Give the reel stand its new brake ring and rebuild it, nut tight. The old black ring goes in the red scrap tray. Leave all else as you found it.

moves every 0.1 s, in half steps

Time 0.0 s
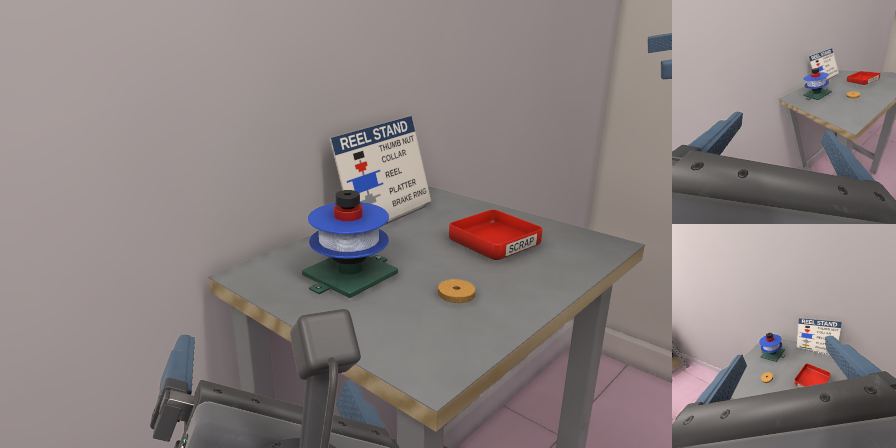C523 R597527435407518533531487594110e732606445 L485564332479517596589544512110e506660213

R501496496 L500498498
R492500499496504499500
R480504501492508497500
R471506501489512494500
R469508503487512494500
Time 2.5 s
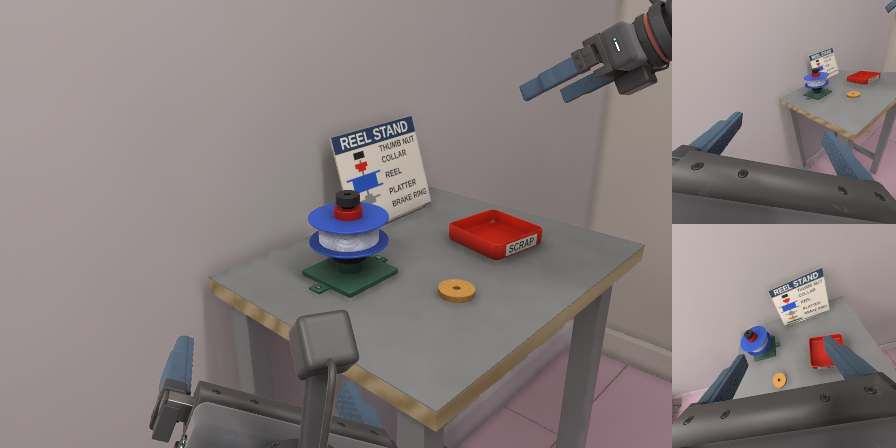C523 R565540441436555554572519566100e726489432 L485564332479517596589544512110e506660213

R421528509466534486500
R420528507464534486494 L503496496
R422526505463534488500
R420526505463534488491
R420528505464536486500
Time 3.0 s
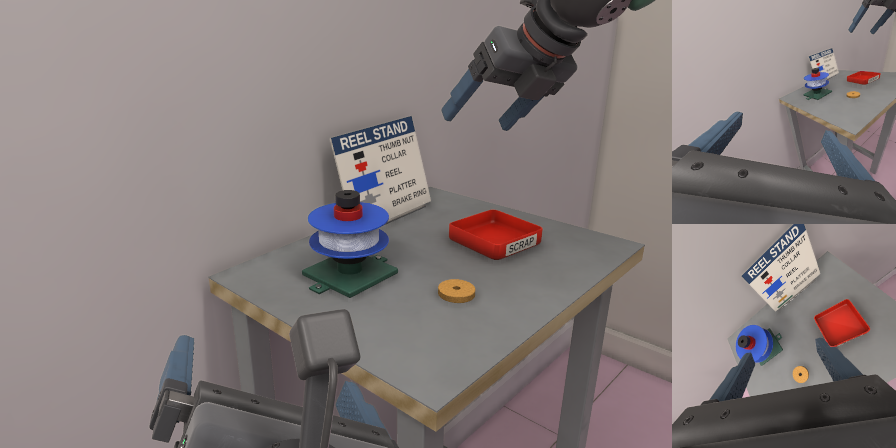C523 R543548444461579548591525532085e689469428 L485564332479517596589544512110e506660213

R420528505464536486489
R422524505466534486500
R420524505465534488486e368522515
R422526503463534488500e376556538
R424526504465534488490e387588560
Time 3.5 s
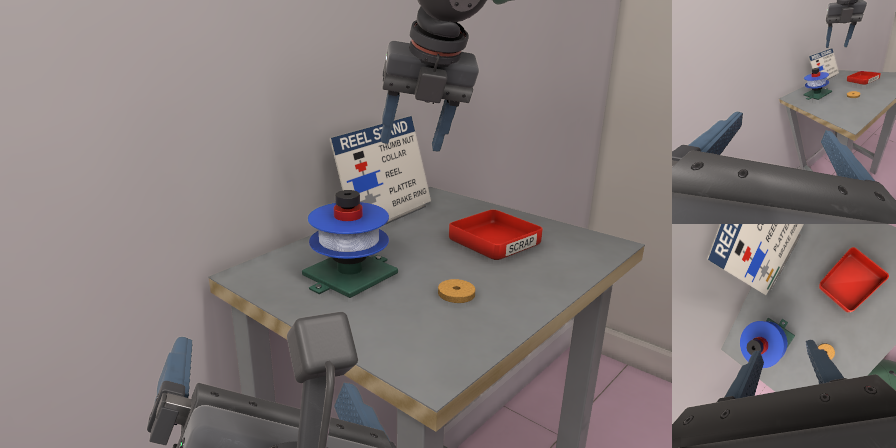C523 R521556445485595528598517495051e656471430 L485564332479517596589543512110e506660213

R430526505469530489500e396604564
R437524504471528489500e403612559
R443524501473526492500e412618554
R449526502477522492500e419618548
R455530501481520495500e426620543
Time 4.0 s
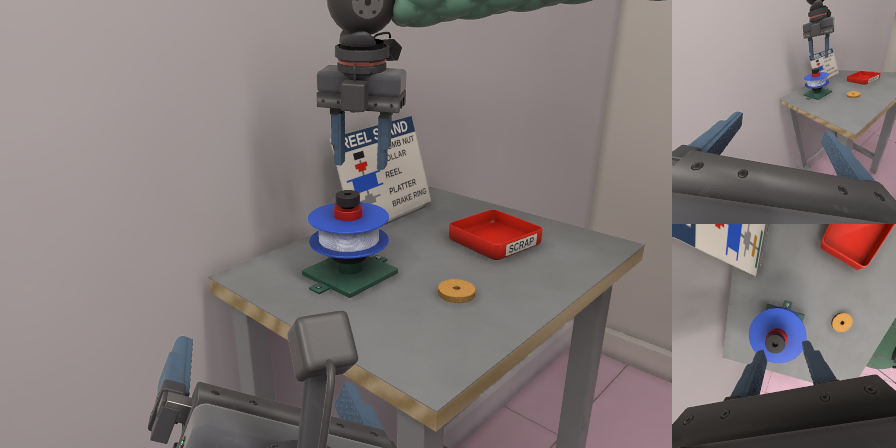C523 R505563446498600506595503469050e635498445 L485564332479517596589544512110e506660213

R469532501487514496500e442600531
R484528501492508499500e463568518
R496514499e477534506
Re482516501
R502498498500500500500
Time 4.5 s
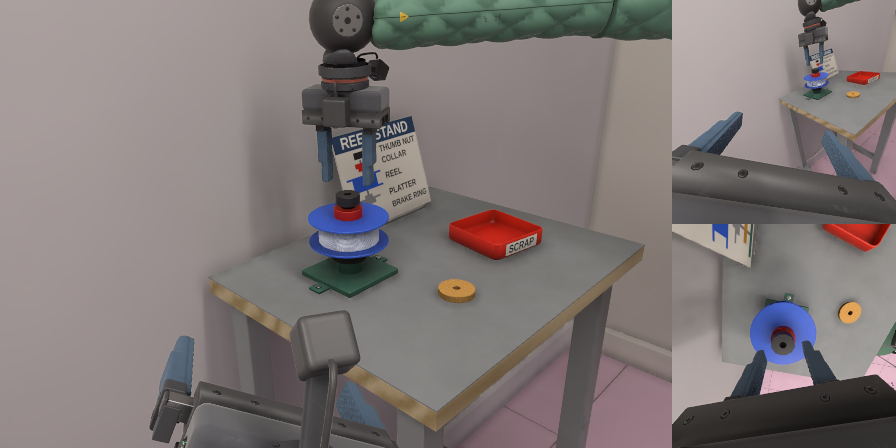C523 R502568446500600500593500463050e629512450 L485563332479517596589544512110e506660213

hold
hold
R502500500500504500500
R502502500500508500500
R502506500500514500500
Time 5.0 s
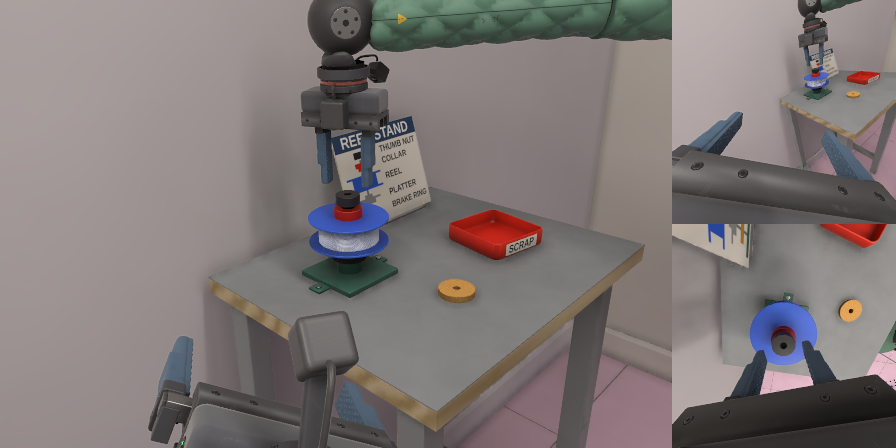C523 R501569446500600500591500460050e628512450 L485564332479517596589544512110e506660212

R502510502500518500500
R502518502500518500500e486518502
R502526500500514500500e485522504
R502528500500508500500e486518502
R502520500e488518502
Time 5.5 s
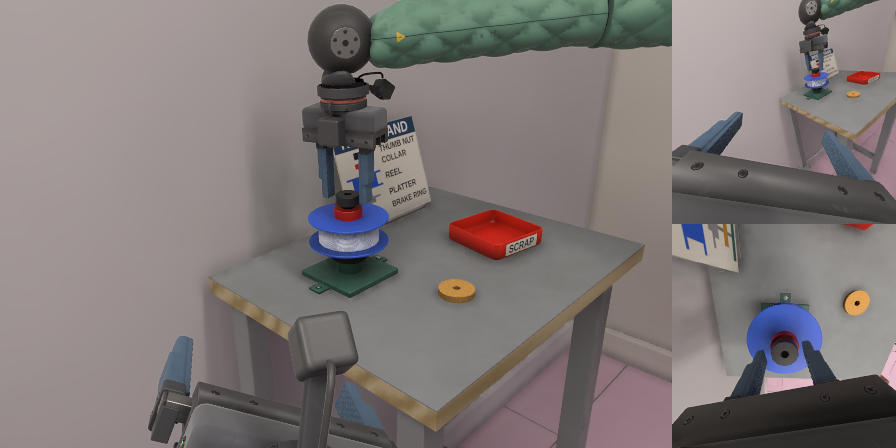C523 R501575446500600500586500449050e628514450 L485564332479517596589544512110e506660212

R502510498
hold
hold
R504498501500500500477
hold
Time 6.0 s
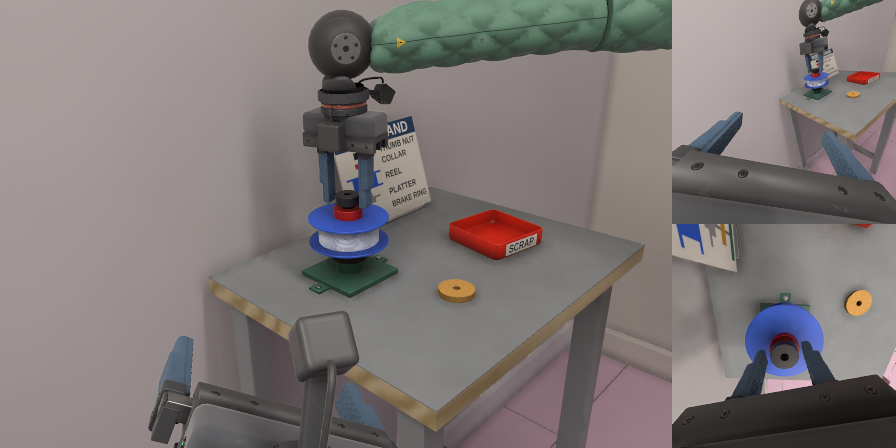C523 R501577446501600500586499449038e628515451 L485564332479517596589544512110e506660212

hold
hold
hold
hold
R500498500500480502490
R500498500500456502500e487500496
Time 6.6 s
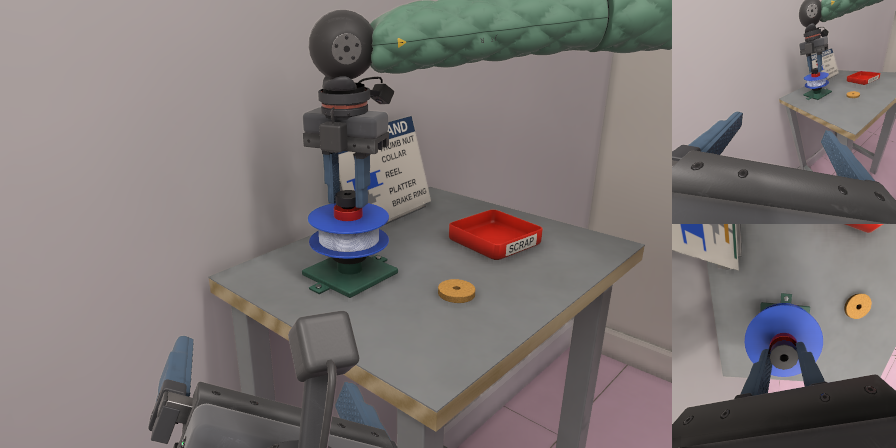C523 R501577446500600500590499456034e628515451 L485564332479517596589544512110e506660213

R500498500500424500500
R500498500500400502500e487522504
R500496500500386502500e489536508
R502496500500386500500
R500496500500388502500
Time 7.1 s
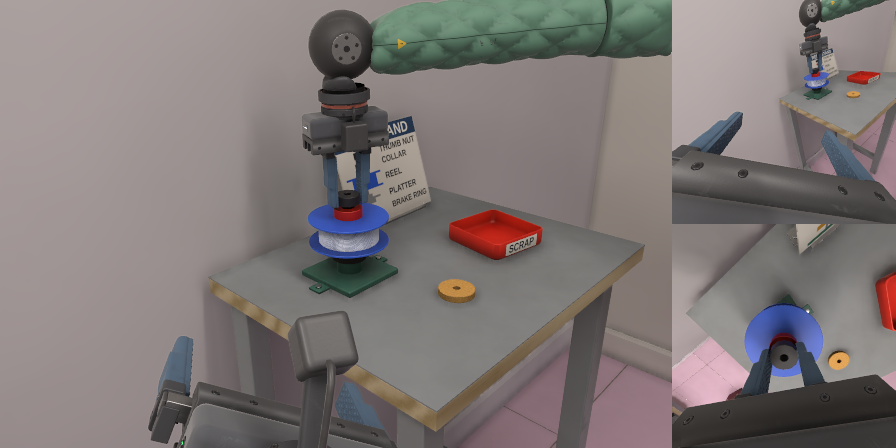C523 R501576446501600500590499543034e628517451 L485564332479517596589544512110e506660213

R500496500500386502500
R500496500500384500500
R500496500500386500500
R500496500500388500500e486506498
R500496500500386500500
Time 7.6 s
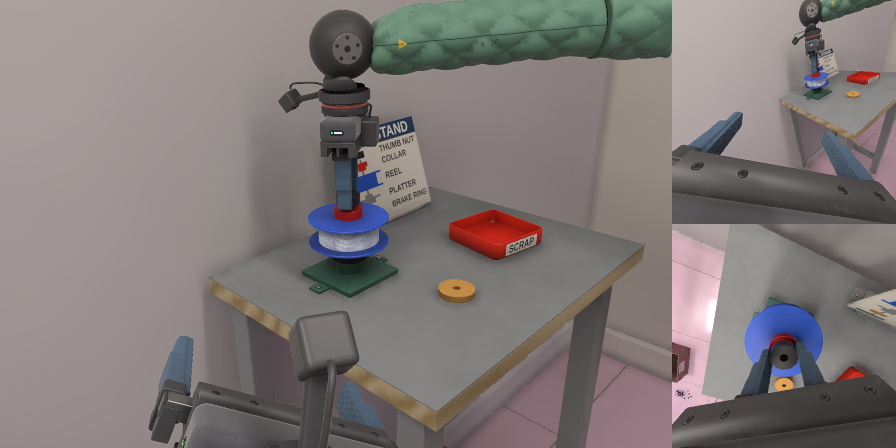C523 R501576446500600500511499599034e628518452 L485564332479517596589544512110e506660213

R502496500500386500500
R502496500500386500500e486508498
R502496500500388500500
R500496500500386500500e485504495
R500496500500386500500
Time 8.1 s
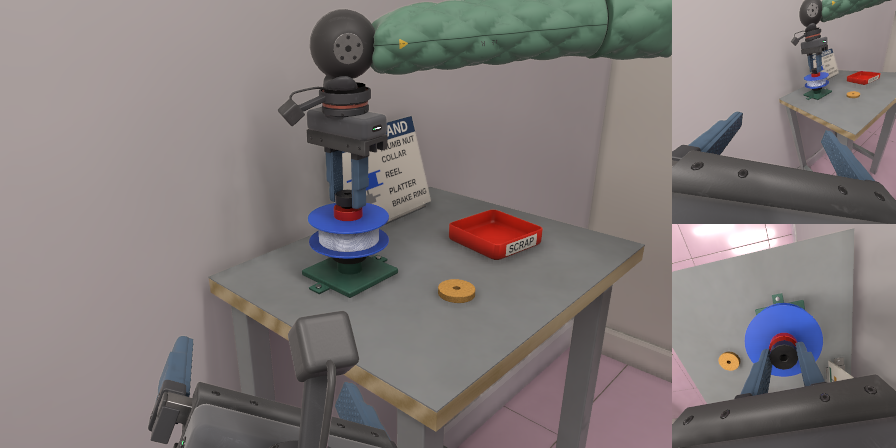C523 R501576446500600500421500561034e628518452 L485564332479517596589544512110e506660212

R500496500500384500500
R502496500500386500500e484506497
R502496500500386498500
R500496500500386498500
R500496500500388500500e483504495
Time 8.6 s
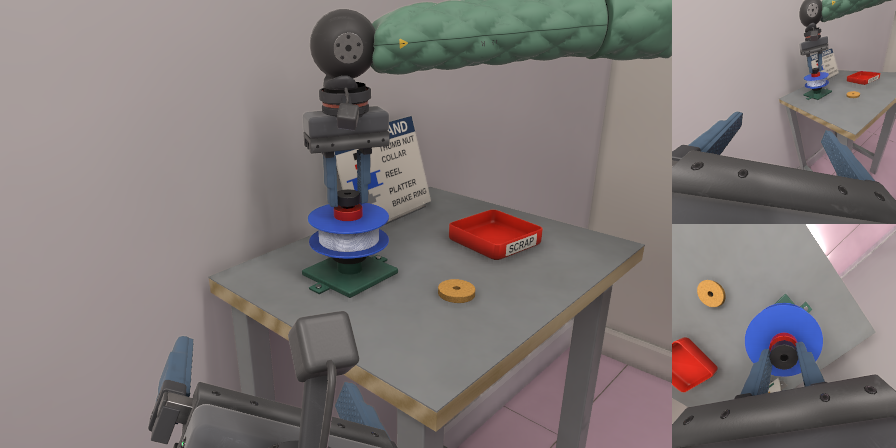C523 R501576446500600500406500466034e629518452 L485564332479517596589544512110e506660212

R500496500500386500500
R502496500502384500500
R500496500502386500500
R500496500500394500500e483504495
R500496500502434500500
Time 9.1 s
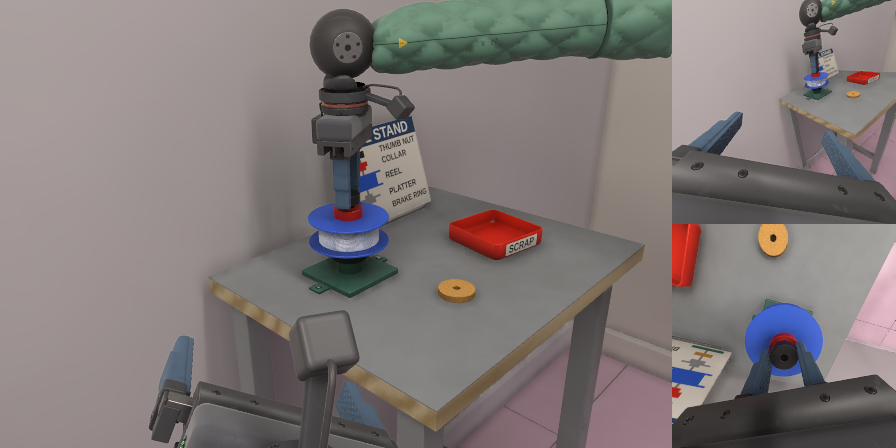C523 R501576446500600500475500403034e628518452 L485564332479517596589544512110e506660213

R500498500502474500500
hold
hold
R502498500500500500500
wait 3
R502498498500500500510
R502498498500500500508
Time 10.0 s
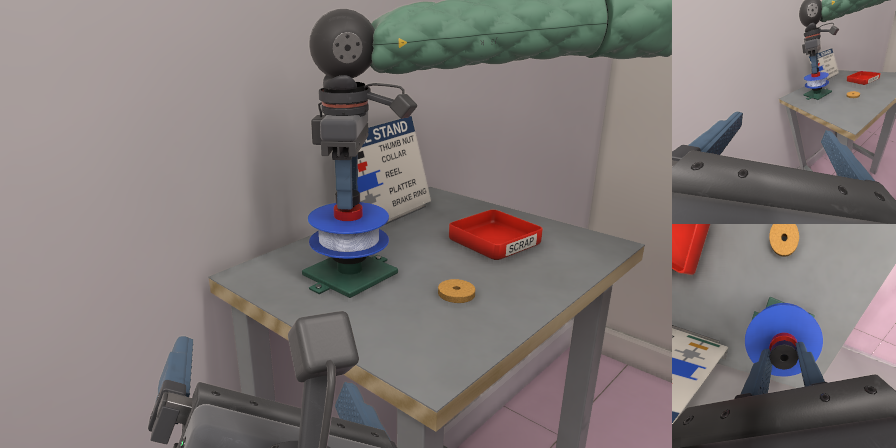C523 R501576446500600499480499402034e628518452 L485564332479517596589544512110e506660212

hold
hold
R502496498500504500500
R502494500502538500500
R500496500502580500500e486488490
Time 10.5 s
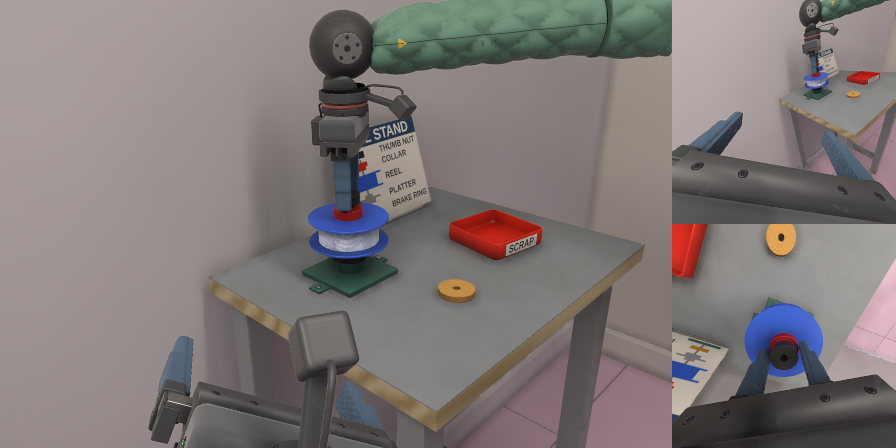C523 R501576446500600500471500404042e628517451 L485564332479517596589544512110e506660212

R500496500502606500500e484488489
R502498500500614500500e485498493
R504496501500616500500e487502496
R502496498500614502500e486506498
R502496498500612502500e486506498
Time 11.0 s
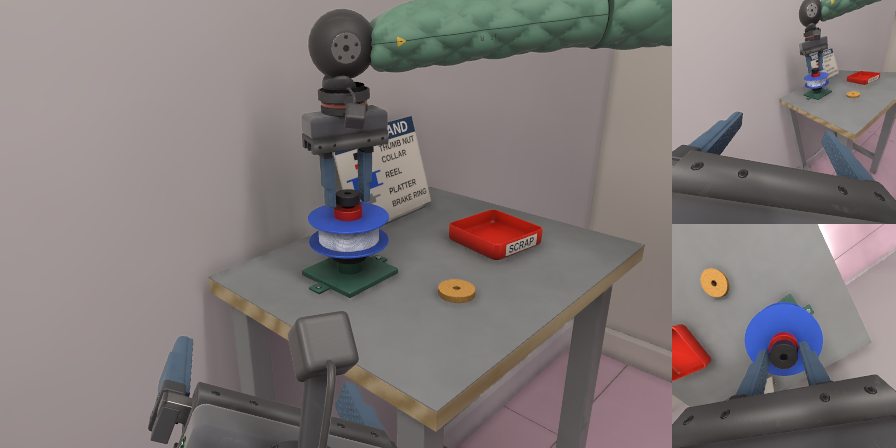C523 R501576446500600500404500472042e628514450 L485564332479517596589544512110e506660212

R502498500500614500500e486508498
R502498500500614500500e484510497
R502498498500616500500e486508498
R502496498500614500500e486512500
R502496500500614500500e486510500
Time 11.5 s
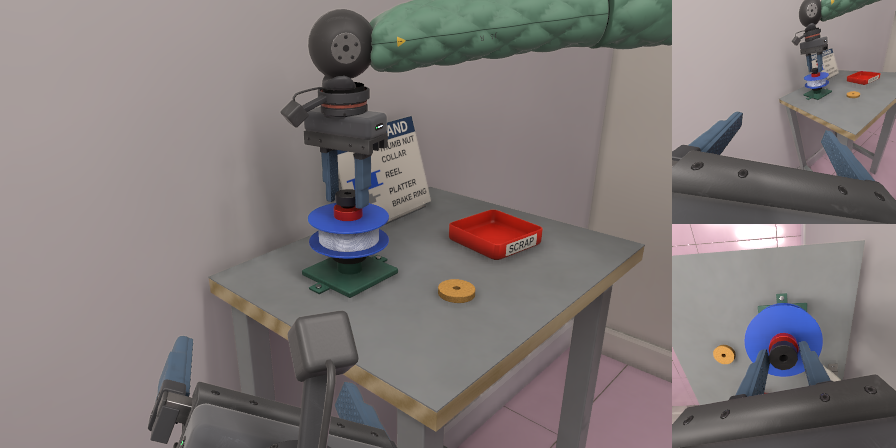C523 R501576446500600500427500568042e628514450 L485564332479517596589544512110e506660213

R502498500500614500500e486508498
R502496498502614500500e486508498
R502496498502614500500e486510498
R502498500500616500500e488510498
R502498500500614502500e488508498
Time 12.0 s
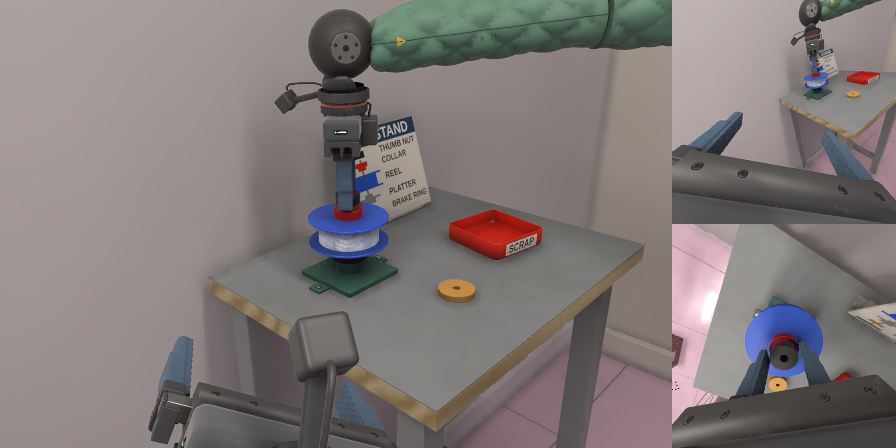C523 R501576446500600500521500598042e628514450 L485564332479517596589544512110e506660213

R502496498500614500500e486506498
R504496499500614500500e486508500
R502496498500616500500e486510500
R502498500500612500500e486510498
R502498500500614500500e484510497
